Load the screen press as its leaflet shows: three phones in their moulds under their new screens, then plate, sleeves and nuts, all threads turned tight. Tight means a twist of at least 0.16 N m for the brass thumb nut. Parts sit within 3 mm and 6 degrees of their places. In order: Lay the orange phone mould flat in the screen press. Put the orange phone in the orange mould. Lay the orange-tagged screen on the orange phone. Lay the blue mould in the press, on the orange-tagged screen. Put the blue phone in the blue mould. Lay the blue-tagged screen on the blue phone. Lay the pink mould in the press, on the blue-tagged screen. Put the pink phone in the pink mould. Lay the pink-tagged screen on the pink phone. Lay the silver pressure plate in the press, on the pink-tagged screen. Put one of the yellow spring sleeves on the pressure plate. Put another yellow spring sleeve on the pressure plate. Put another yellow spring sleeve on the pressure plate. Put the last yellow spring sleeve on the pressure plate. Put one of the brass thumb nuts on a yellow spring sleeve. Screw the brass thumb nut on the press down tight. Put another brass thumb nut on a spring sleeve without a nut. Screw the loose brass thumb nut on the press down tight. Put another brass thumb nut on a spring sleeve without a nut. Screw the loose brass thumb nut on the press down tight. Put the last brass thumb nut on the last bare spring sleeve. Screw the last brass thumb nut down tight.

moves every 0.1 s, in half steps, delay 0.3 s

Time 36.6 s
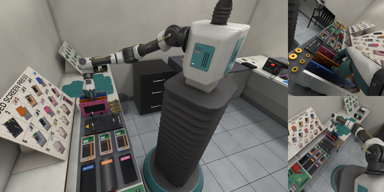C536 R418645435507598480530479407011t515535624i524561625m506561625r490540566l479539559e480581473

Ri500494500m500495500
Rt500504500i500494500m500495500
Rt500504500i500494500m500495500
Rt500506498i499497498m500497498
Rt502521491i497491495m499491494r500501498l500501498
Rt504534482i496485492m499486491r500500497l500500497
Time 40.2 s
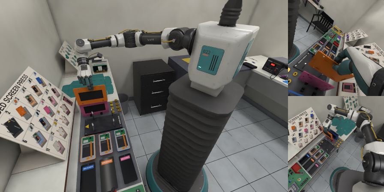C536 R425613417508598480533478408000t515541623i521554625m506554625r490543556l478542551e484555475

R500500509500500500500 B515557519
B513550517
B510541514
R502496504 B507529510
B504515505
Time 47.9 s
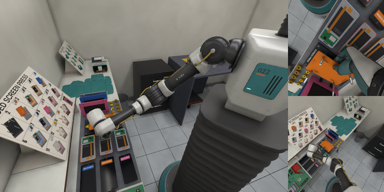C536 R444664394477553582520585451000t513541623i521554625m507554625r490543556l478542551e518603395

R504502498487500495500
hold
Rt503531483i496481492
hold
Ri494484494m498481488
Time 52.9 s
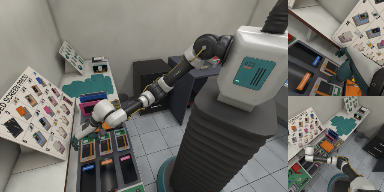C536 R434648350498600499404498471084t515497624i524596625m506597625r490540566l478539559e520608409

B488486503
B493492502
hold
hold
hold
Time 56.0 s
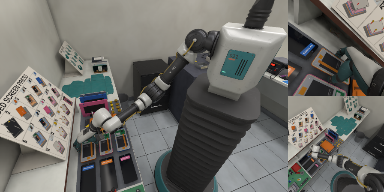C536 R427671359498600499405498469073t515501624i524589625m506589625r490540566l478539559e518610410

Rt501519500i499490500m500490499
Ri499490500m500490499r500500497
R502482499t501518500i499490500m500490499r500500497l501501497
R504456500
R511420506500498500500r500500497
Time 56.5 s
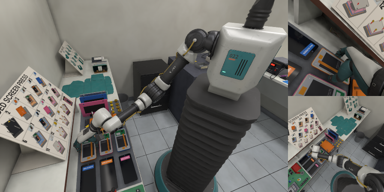C536 R427671359498600499405498469071t515503624i524589625m506590625r490540563l479539557e518610410

R525392515500492500500r500501497l500500498
R530396532500480500500
R528424546500462500500
R522458558500448500500r500501498l500501498
R516480559500442500500
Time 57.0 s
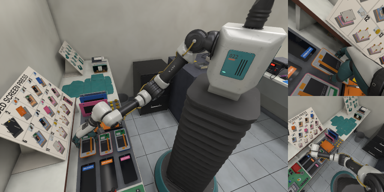C536 R428658360498600499406498467071t515503624i524589625m506589625r490540559l479540554e517610417

R513490558501442497500
R513494556501442497500r499501499l500501499
R513494556500442500500
R511494557500442500500
R509492558500442500500
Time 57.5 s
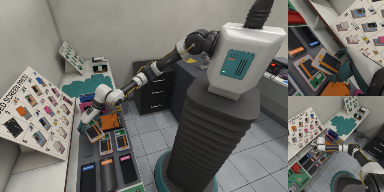C536 R433648373499600499426498433071t515503624i524589625m506589625r490542557l479541551e510596446

R509492558499444498500
R509492558500444500500
R511492557500444500500
R511492557500442500500
R511492557499442498500
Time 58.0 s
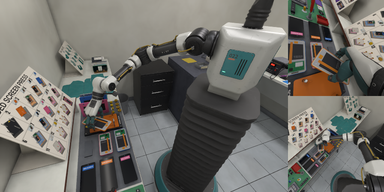C536 R436648387500600499467499406071t515503624i524589625m506589625r490542556l478541551e501573459

R509500553499446498500
R511516548500450500500
R510538535500464500500
R507560519500482500500
R504570505
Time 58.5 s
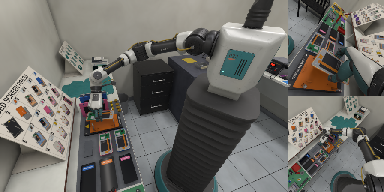C536 R438648401500600498515498401071t515503624i524589625m506589625r490542556l478541551e498569456

R504564498
R505544497
hold
R504500500
R503494501
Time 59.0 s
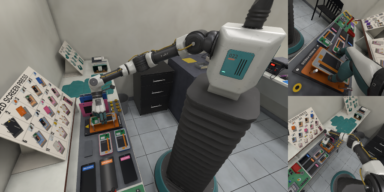C536 R439662406501600498531497405071t515503624i524589625m506589625r490542556l478541551e500584445

hold
hold
R503498497
R503502497
R503506497
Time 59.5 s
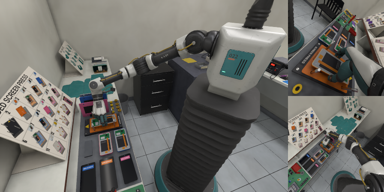C536 R439665406500600498530498405071t515503624i524589625m506589625r490542556l478541551e500586443

R504506498
hold
hold
hold
Rt500514500i500493500m500493499
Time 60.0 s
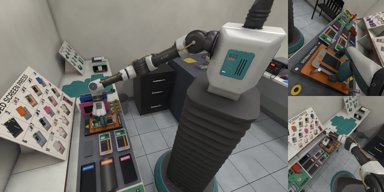C536 R439667405501600498530498405071t515503624i524589625m506589625r490542556l478541551e500587441

Rt500505500i500498500m500498500
Rt500499500i500501500m500501500
Rt500497500i500503500m500503500
Rt500496500i500504500m500504500
hold
Rt500499500i500503500m500503500r500499501l500499501
Rr501497503l501497503
Rr500498506l501498505
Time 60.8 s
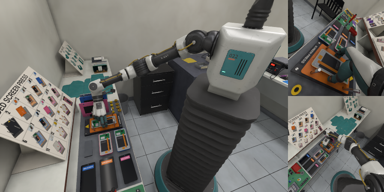C536 R439667405500600498530498405077t515500624i524592625m506592625r490542556l478541551e500587440

R504494500
R504490500l500500503
R503474501r500501503l500500503
R502452499r500500502
R505418491500504500500r500500502
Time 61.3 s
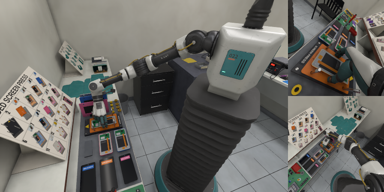C536 R439667406500600498530498405081t515498624i524595625m506595625r490540562l479539556e500587441

R511400475500514500500r500500502l501500502
R521422442500532500500r500500502
R532462412500548500500
R535488400500554500500
R532496403500552500500
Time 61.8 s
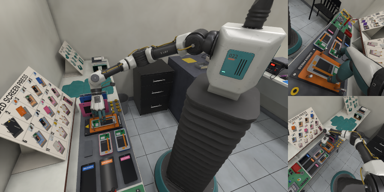C536 R439651403500600499524499403081t515498624i524595625m506595625r490540565l479539559e499576452

R528498408498550501500
R529498410497550499500
R527496410498550501500
R528500408498552501500
R528502403499554503500
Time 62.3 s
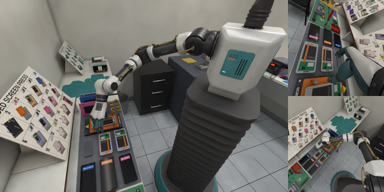C536 R447649380500600499482499402081t515498624i524595625m506595625r490540566l479539560e502574459

R529508401501558502500
R531512395501562502500
R533520395500564500500
R532524397500562500500
R530526402503560501500
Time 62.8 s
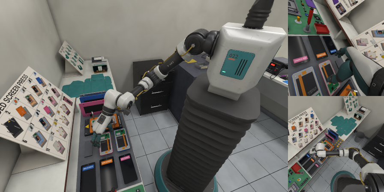C536 R453650357499600498440498420081t515498624i524595625m506595625r490540566l479539560e518605441

R528524412503554501500
R525518429503542501500
R518512452501530502500
R510506473501516502500
hold
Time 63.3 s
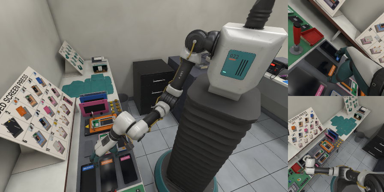C536 R460656332499600499409499460081t515498624i524595625m506595625r490540566l479539560e539619401

hold
R503498501500500500500
hold
R504502500
R500522500
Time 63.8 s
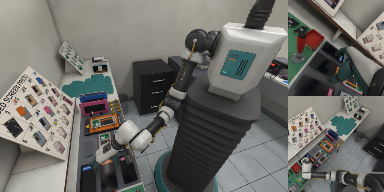C536 R462658327498600499405498469081t515498624i524595625m506595625r490540566l479539560e542618392

R498542501
R497554499499500503500
R499550498
R502544499
R500530500
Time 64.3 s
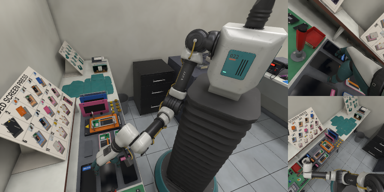C536 R461663327498600500405498469081t515498624i524595625m506595625r490540566l479539560e542618392

R503514501
hold
hold
Rt500501500
Rt500504500i500497500m500497500
Rt500510500i500493500m500492500
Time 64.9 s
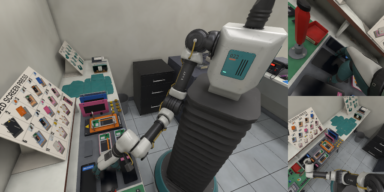C536 R461672327498600499405497469081t515498624i524595625m506595625r490540566l479539560e542618392

Rt500506501i500497500m500497500r500500499l500500499
Rt501512501i500495500m500496500r500500497l500500497
Rt501514501i500495501m500495500l501500497
Ri500495500r500500497
Rr500500497l501501497
R500482500
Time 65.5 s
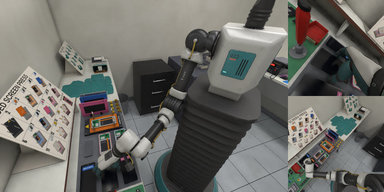C536 R461671327498600499405498469072t515502624i524589625m506589625r490540564l479539558e542618392

R500454500i499496500r500500497
R496414502r500501497l500500498
R498384510501496502500m500495499l500500498
R492390535500480500500
R484426569500460500500r500501498l500501498
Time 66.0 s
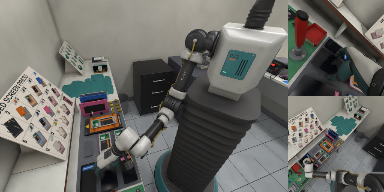C536 R461666327498600499405497469069t515504625i524588625m506588625r490540560l479540554e542618392

R475464593502448499500
R472484601500442500500
R472492601500442500500t499510500r499501499l500501499
R474494600500442500500
R473494599499442498500
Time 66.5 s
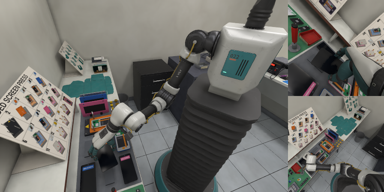C536 R457648341497600499417497445069t515504625i523588625m506588625r490542557l478541552e534618408

R473494599499442498500
R473494594499446498500
R474494587500450500500
R474496582500454500500
R474496582500454500500
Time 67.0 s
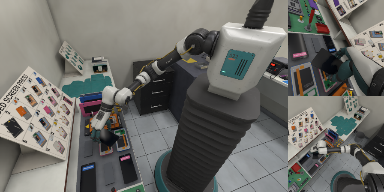C536 R450648366499600498454498411069t514504625i523588625m506588625r489542556l478542551e514598447

R475494580499454498500
R475492584499452498500
R474494591499446498500
R473502590500446500500
R479516583500450500500
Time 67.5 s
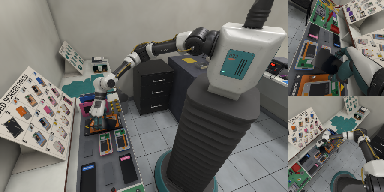C536 R443648387500600498492498400069t514505625i523588625m506588625r489542556l478542551e501570459

R490540555499464498500
R501564526501482497500
R507572501
R507564497
R506542495
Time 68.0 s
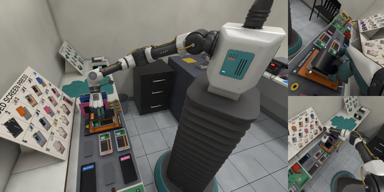C536 R437652406501600496530496405069t514504625i523588625m506588625r489542556l478542551e498575451

R505518497
hold
hold
Rt501510500i500495500
hold
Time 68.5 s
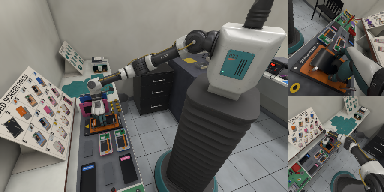C536 R438664405501600497531497405069t514505625i523588625m506588625r489542556l478542551e499586440

hold
hold
R506494499
hold
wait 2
R503502497500498500500
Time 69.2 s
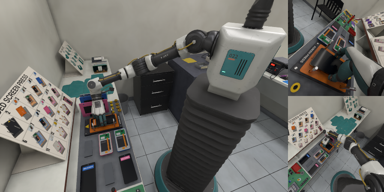C536 R438664406501600498531497405069t515504625i524588625m506588625r489542556l478542551e499586440

R504508494
R506508493500498500500
hold
hold
hold
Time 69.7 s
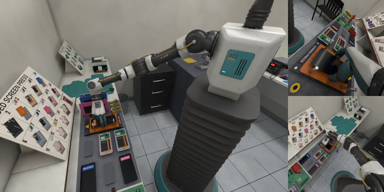C536 R438666405502600498531497405069t515504625i524588625m506588625r489542556l478542551e499586438

Rt500505500i500498500m500498500
Rt500499500i500499500m500499500
R504494498t500498500i500502500m500502500
Rt500496500i500505500m500505500
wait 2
Rt501500500i500503500m500502500r500499502l500499504
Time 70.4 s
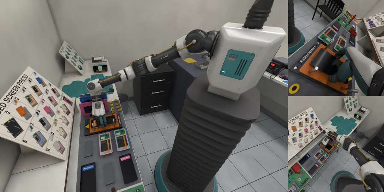C536 R438666405501600498532497405072t515501624i524589625m506589625r489542556l478542551e499587437

Ri500502500m500502500r500498506l500499503
Rr500500505l501498506
R504494500r500499503l501499503
R504482500r500500502l500500503
R504462500r500500502l500500502
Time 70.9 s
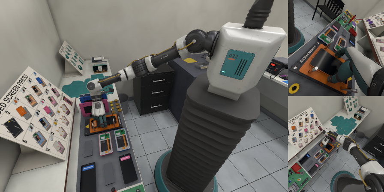C536 R438666405501600498532497405080t515499624i524594625m506594625r490541560l478541554e499587437

R504446500r500500502
R504438500r500500502
R504450500r500500502l501500501
R504470498
Rr500500501l501500501
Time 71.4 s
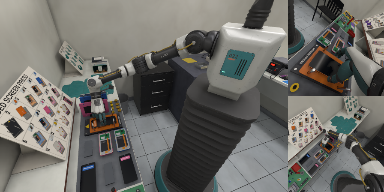C536 R438659405501600498532498405080t515499624i524594625m506594625r490541564l478540558e499584443

Rr500499501
hold
hold
R504496500
R504486500t500512500i500487500m500488500
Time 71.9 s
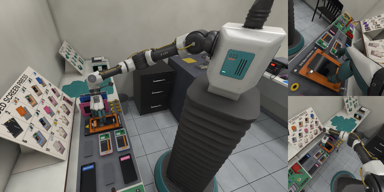C536 R438654405501600498532497405080t515499624i524594625m506594625r490540566l479539559e499579448

R504468498
R502446486496496500500t500511500i500488500m500488500
R502432462489492496500t500510500i500488500m500488500
R502430442481490493500t500510500i500488500m500488500
R501434431479488492500t500510500i500488500m500488500
R501446436481488493500t500510500i500488500m500488500
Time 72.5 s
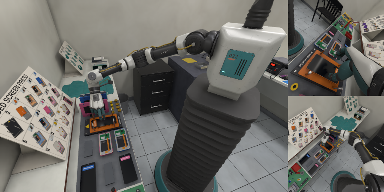C536 R438649404501600497532497405057t515510624i524582625m506583625r490540566l479539559e498576450

R501460451487490495500t500510500i500493500m500489500
R502474471492494497500t500510500i500494500m500495500
Rt500501500i500498500
Rt500504498i499495499m500497499r500500499l500500499
Rt500501500i500499500m500499500r501500500l500499500
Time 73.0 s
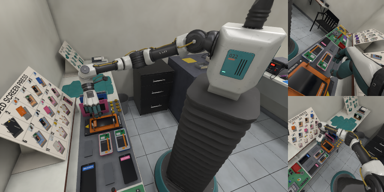C536 R437636389508598483541481411024t515525625i524564626m506564625r490540566l479539559e495576443

Rt500506499i500497499m500497499r500500499l500500499
Rt500509498i500497499m500497499r500500497l500500497
Rt499500500i500499500m500499500r500500501l500500501 B499496498
Rt500502500i500499500m500499500r500501500l500500501 B497490496
Rt500497501i500502501m500501501r500500502 B495483493
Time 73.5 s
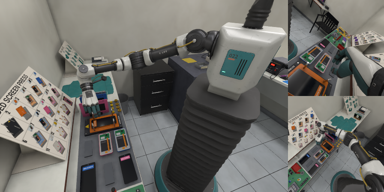C536 R437634388509598481541479411014t516531624i524560625m506561625r490540566l479539559e494577441

Rt500499501i500502501m500502501l500500501 B493477490
Rt500498501 B491471487
Ri500501500 B489467485
B488464484
B488462483
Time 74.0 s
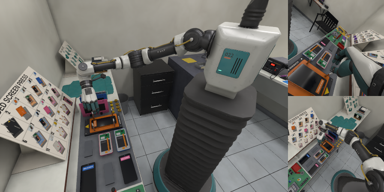C536 R433634396508598481540480410011t515534624i524560625m506560625r490540566l478539559e491577448

B489463483
B489465484
B490467486
R505494496500500500500 B491471488
R505494497 B493477490
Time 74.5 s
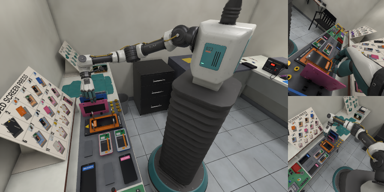C536 R422635422507598481534479408013t515533625i524561625m506561625r490540566l478539560e483577471

B495484492
B497490495
hold
hold
hold
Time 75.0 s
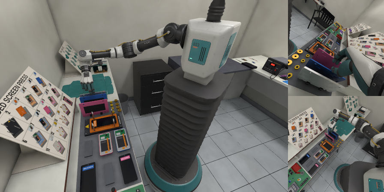C536 R415634442507598480530479407013t515533625i524561625m506561625r490540566l478539560e478577488

hold
hold
R501498502
hold
hold
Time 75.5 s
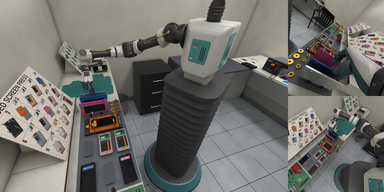C536 R415634442506598480530479407013t515533625i524561625m506561625r490540566l478539560e477577489

hold
R502518499
R500540500
R502552499
R502542499
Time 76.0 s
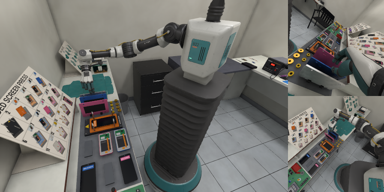C536 R414634443507598480530479407013t515533625i524561625m506561625r490540566l478539560e477577489

R504524498
hold
hold
hold
hold
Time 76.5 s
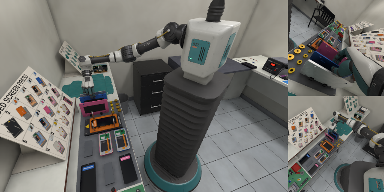C536 R414644443507598480530479407012t515533624i524561625m506561625r490540566l478539560e477582481

hold
R505496502
Rt500498500
hold
Rt500497500
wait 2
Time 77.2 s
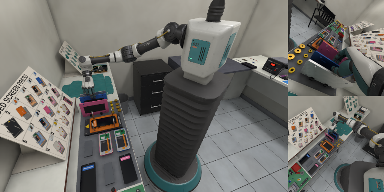C536 R414645443506598480530479407011t515535624i524561625m506561625r490540566l478539560e477582481

Rt500500501i500497500m500496500
Rt500502501i500495500m500495500
Rt500503501i500495500m500495500
R504496498t500504500i500495500m500494500
Rt500505500i500495500m500495500
Ri500495500m500495500
Rt501512496i499495498m499495497r500500499l501500499
Rt503527487i497489494m499489492r500500497l501500497
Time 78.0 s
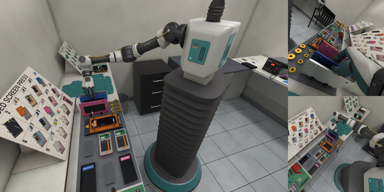C536 R414645443506598480530479407003t515537625i524555626m506555626r490540566l478539560e477582481

Rt505538478i495483490m498483488
Rt505536479r500500497l501500497
Ri494481491m497481489r500500497l501500497
R506478499t504535480
R504456500r500500497l500500498
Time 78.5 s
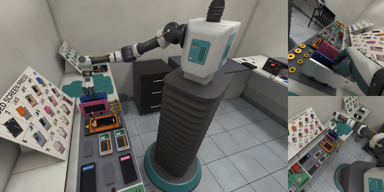C536 R414645443507598480530479407000t516541624i525554625m507554625r490540564l479539557e477582481

R504428500r500500497l500500498
R504406500
R504390500r500501498l500501498
R504384500
R504398500
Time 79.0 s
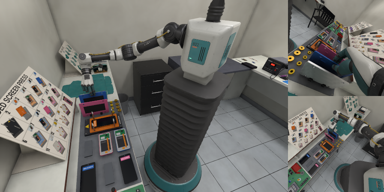C536 R414638443506598480530479407000t516541624i526553625m507554625r490540559l479539554e477579486

R504420500r499501499l500501499
R504454498
R504478498
Rt505535481r500502499l500501499
hold
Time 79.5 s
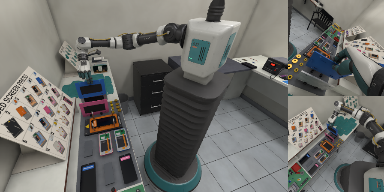C536 R414614443506598481530480407000t516541624i526553625m507554625r490541557l479540552e476564496

hold
hold
B502504501
B506512502
B511523503
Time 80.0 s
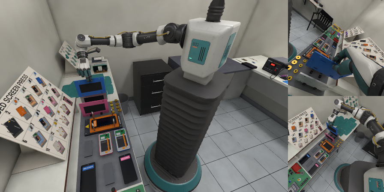C536 R414612443506598480530479407000t516540624i526553625m507553625r490543556l478542551e476563497

B517533505
B522543507
Rt506536480i493481490 B525550509
B527555509
B529558510
